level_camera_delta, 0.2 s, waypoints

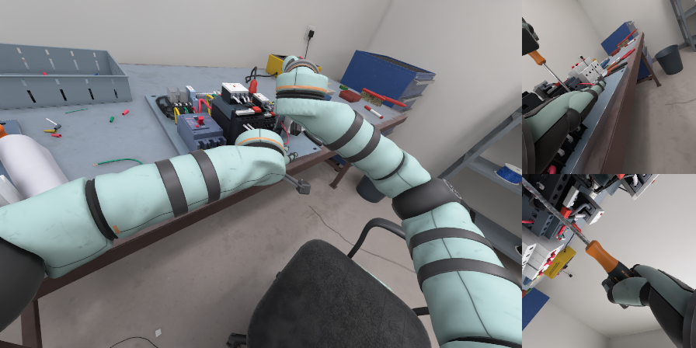R 140 90 493, 71 0 71, -70 -16 70, 0, tips 31 65 78, 15 33 53, 5 34 53. L 116 311 358, 25 94 23, -21 28 -94, 25, tips 47 -87 63, 22 -121 81, 3 -129 86. Base. Head -28 15. Camera 317, 16 65 74, 97 -24 0

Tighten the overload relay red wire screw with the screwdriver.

R498497501502498499500t498505495i501505494m501504496 L500501501t501500500i500500500m500500500 B500500500 E500501
